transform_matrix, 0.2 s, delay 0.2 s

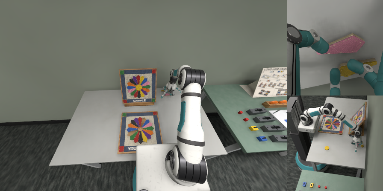R 701 -130 42, 1 0 -100, 95 30 1, 41, tips 0 -28 132, 111 -36 131, 16 23 132, -17 23 133, -113 -36 129. Base. Camera 21 182 798, 66 -4 -75, -5 -100 0
matrix: -0.300 0.954 0.010 0.701 0.954 0.300 0.004 -0.130 0.001 0.011 -1.000 0.042; gripper: 0.041; thumb: 0.000 -0.028 0.132; index: 0.111 -0.036 0.131; middle: 0.016 0.023 0.132; ring: -0.017 0.023 0.133; little: -0.113 -0.036 0.129
base: 0.000 0.000 0.000

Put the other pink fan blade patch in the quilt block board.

matrix: 0.135 0.991 0.002 0.708 0.991 -0.135 -0.001 -0.118 -0.001 0.002 -1.000 0.043; index: 0.113 -0.037 0.129; little: -0.112 -0.037 0.129
